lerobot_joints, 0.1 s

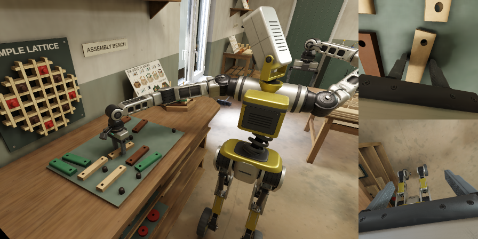R joints 129 39 -99 104 -57 97 -115, 378 -142 295, 0 0 -100, 0 -100 0, 110. L joints 114 121 58 44 106 89 9, -375 577 27, 0 0 -100, 16 99 0, 48. Torso joints 402. Base. Camera -909 -13 632, 78 39 -49, 46 -88 3
{"right_j1.pos": 128.6, "right_j2.pos": 38.6, "right_j3.pos": -99.4, "right_j4.pos": 104.1, "right_j5.pos": -57.3, "right_j6.pos": 97.5, "right_j7.pos": -114.8, "right_grip.pos": 100, "left_j1.pos": 114.1, "left_j2.pos": 120.9, "left_j3.pos": 58.0, "left_j4.pos": 44.2, "left_j5.pos": 106.3, "left_j6.pos": 88.8, "left_j7.pos": 9.2, "left_grip.pos": 44, "t1.pos": 401.7, "forward.pos": 0.0, "left.pos": 0.0, "turn_left.pos": 0.0}

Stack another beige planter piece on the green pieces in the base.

{"right_j1.pos": 128.6, "right_j2.pos": 38.6, "right_j3.pos": -99.4, "right_j4.pos": 104.1, "right_j5.pos": -57.3, "right_j6.pos": 97.5, "right_j7.pos": -114.8, "right_grip.pos": 100, "left_j1.pos": 114.1, "left_j2.pos": 120.8, "left_j3.pos": 58.0, "left_j4.pos": 44.2, "left_j5.pos": 106.3, "left_j6.pos": 88.8, "left_j7.pos": 9.2, "left_grip.pos": 24, "t1.pos": 401.7, "forward.pos": 0.0, "left.pos": 0.0, "turn_left.pos": 0.0}
